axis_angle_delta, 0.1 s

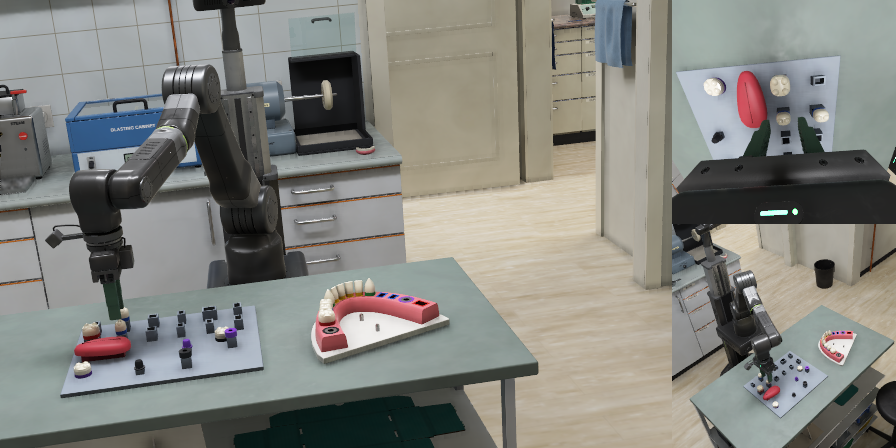R 621 -252 959, 0 0 -100, -100 -3 0, 39. Base. Camera 2191 44 1567, -95 7 -30, 10 99 -8

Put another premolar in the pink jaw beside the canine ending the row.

position: 0.0 0.2 0.0
base: 0.0 0.0 0.0
